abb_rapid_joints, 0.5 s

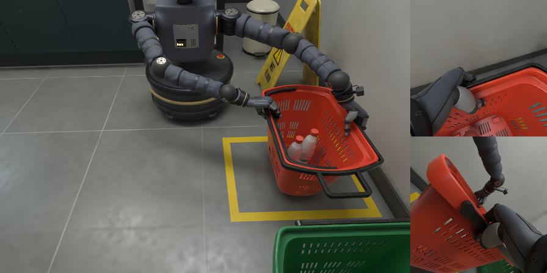R joints 76 -19 -93 48 107 -8 -47, 558 370 317, 38 53 -76, 0 82 58, 1, tips 15 36 123, 19 51 125, 5 53 126, -13 59 121, -27 84 110. L joints 80 59 -77 47 57 -59 97, 667 661 318, 50 -14 -85, -1 -99 15, 8, tips 14 -27 125, 21 -57 124, 4 -43 120, -12 -51 122, -27 -66 109. Torso joints 30. Camera 1301 72 1004, -69 1 -73, 3 100 -2
T_ROB_R: MoveAbsJ [76.0,-18.8,-93.4,48.3,106.5,-8.0,-46.7], vmax, fine, tool0;
T_ROB_R: g_MoveTo 1.0;
T_ROB_R: Set_thumb [14.5,36.2,122.5];
T_ROB_R: Set_index [19.4,51.4,124.8];
T_ROB_R: Set_middle [4.9,53.1,125.7];
T_ROB_R: Set_ring [-12.6,58.9,121.4];
T_ROB_R: Set_little [-27.2,83.9,109.7];
T_ROB_L: MoveAbsJ [79.5,58.6,-77.2,46.5,56.9,-58.8,96.9], vmax, fine, tool0;
T_ROB_L: g_MoveTo 8.2;
T_ROB_L: Set_thumb [14.1,-26.6,124.7];
T_ROB_L: Set_index [21.0,-56.5,123.6];
T_ROB_L: Set_middle [4.2,-43.0,120.0];
T_ROB_L: Set_ring [-12.2,-50.8,121.7];
T_ROB_L: Set_little [-27.2,-66.1,109.3];
Set_torso [29.9];

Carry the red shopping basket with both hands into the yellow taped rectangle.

T_ROB_R: MoveAbsJ [75.8,-18.4,-93.2,48.5,106.6,-8.2,-46.9], vmax, fine, tool0;
T_ROB_R: g_MoveTo 36.7;
T_ROB_R: Set_thumb [15.4,15.8,124.1];
T_ROB_R: Set_index [22.9,75.2,124.5];
T_ROB_R: Set_middle [6.0,78.3,125.4];
T_ROB_R: Set_ring [-12.5,76.8,121.5];
T_ROB_R: Set_little [-27.5,95.7,107.2];
T_ROB_L: MoveAbsJ [79.3,58.3,-77.8,46.8,55.5,-58.9,98.7], vmax, fine, tool0;
T_ROB_L: g_MoveTo 39.4;
T_ROB_L: Set_thumb [14.7,-12.6,124.0];
T_ROB_L: Set_index [20.9,-78.2,125.1];
T_ROB_L: Set_middle [2.3,-70.3,123.9];
T_ROB_L: Set_ring [-12.2,-72.8,122.1];
T_ROB_L: Set_little [-29.0,-85.2,108.8];
